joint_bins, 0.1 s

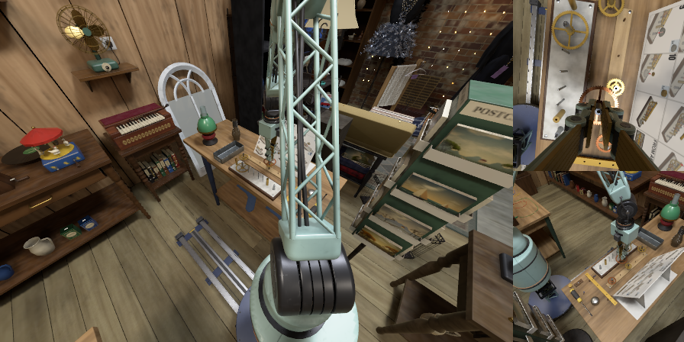R joints 46 38 116 -2 26 -44, 504 -491 941, -1 -1 -100, 0 -100 1, 11. Torso joints 165. Base. Camera 35 150 1598, 48 -53 -70, -74 -67 0

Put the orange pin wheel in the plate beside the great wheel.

122 128 127 128 129 134 0 128 128 128 128
